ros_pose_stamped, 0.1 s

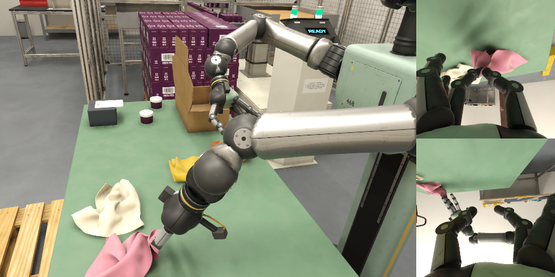R 534 -68 180, 2 82 -58, -100 2 1, 31, tips 0 -25 145, 23 103 129, 0 24 146, -23 101 131. L 789 220 88, 39 -29 -87, 60 80 0, 0, tips 0 3 143, 23 -77 145, 0 -8 149, -23 -78 145. Base. Camera 836 689 587, -26 -84 -48, -96 27 4
right_pose: {position: {x: 0.5337, y: -0.0678, z: 0.1803}, orientation: {x: -0.619, y: 0.636, z: 0.324, w: 0.328}}
right_gripper: {position: 0.0313}
right_thumb: {thumb_x: 0.0000, thumb_y: -0.0253, thumb_z: 0.1449}
right_index: {index_x: 0.0230, index_y: 0.1030, index_z: 0.1287}
right_middle: {middle_x: 0.0000, middle_y: 0.0237, middle_z: 0.1463}
right_ring: {ring_x: -0.0230, ring_y: 0.1010, ring_z: 0.1307}
left_pose: {position: {x: 0.7885, y: 0.2201, z: 0.0882}, orientation: {x: 0.304, y: 0.918, z: -0.080, w: 0.240}}
left_gripper: {position: 0.0000}
left_thumb: {thumb_x: 0.0000, thumb_y: 0.0030, thumb_z: 0.1428}
left_index: {index_x: 0.0230, index_y: -0.0775, index_z: 0.1447}
left_middle: {middle_x: 0.0000, middle_y: -0.0078, middle_z: 0.1486}
left_ring: {ring_x: -0.0230, ring_y: -0.0777, ring_z: 0.1447}
base: {forward: 0.0000, left: 0.0000, turn_left: 0.000}

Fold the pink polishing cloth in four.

right_pose: {position: {x: 0.5335, y: -0.0678, z: 0.1805}, orientation: {x: -0.619, y: 0.636, z: 0.324, w: 0.328}}
right_gripper: {position: 0.0320}
right_index: {index_x: 0.0230, index_y: 0.1029, index_z: 0.1288}
right_middle: {middle_x: 0.0000, middle_y: 0.0246, middle_z: 0.1467}
right_ring: {ring_x: -0.0230, ring_y: 0.1032, ring_z: 0.1285}
left_pose: {position: {x: 0.7823, y: 0.2185, z: 0.1181}, orientation: {x: 0.326, y: 0.913, z: -0.083, w: 0.232}}
left_thumb: {thumb_x: 0.0000, thumb_y: -0.0204, thumb_z: 0.1281}
left_middle: {middle_x: 0.0000, middle_y: 0.0359, middle_z: 0.1162}
left_ring: {ring_x: -0.0230, ring_y: -0.0782, ring_z: 0.1447}
base: {forward: 0.0001, left: -0.0001, turn_left: 0.000}
